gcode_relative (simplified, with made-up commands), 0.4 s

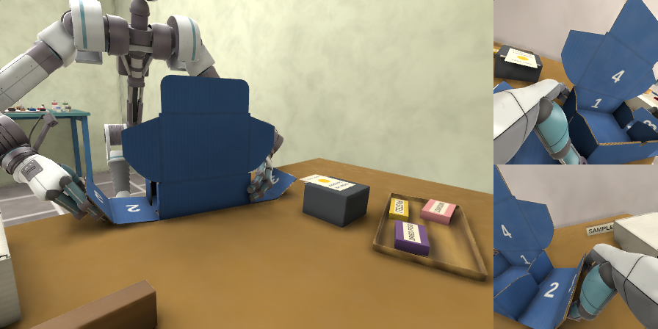R 733 -240 23, 2 70 -71, 100 -1 1, 43, tips 22 14 153, 21 101 155, 9 54 91. L 736 98 34, 2 -85 -53, -100 0 -3, 119, tips 21 27 144, 29 -146 142, 6 -144 147. Base. Camera 1387 -275 276, -82 52 -24, 53 85 4

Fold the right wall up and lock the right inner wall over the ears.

T1 G91 G1 X-3.0 Y9.9 Z29.4 A-7.3 B-7.4 C10.5 S24.2
T1 M100 (thumb) 0.5 10.3 -1.0
T1 M100 (index) 1.9 -10.0 -1.0
T1 M100 (middle) 0.0 0.0 -5.8
